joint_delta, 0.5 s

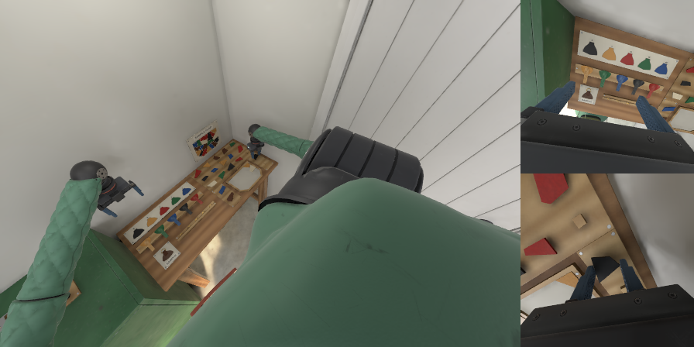R joints 2 50 -6 76 51 -78 12, 602 -746 36, 0 0 -100, -33 -94 0, 44. L joints 44 15 -54 92 44 -106 55, 763 -36 262, 0 0 -100, 0 -100 0, 110. Torso joints 945. Base. Camera 106 -69 930, 34 -50 -80, -83 -57 0

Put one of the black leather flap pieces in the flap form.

R419452585606444452859499 B500500500
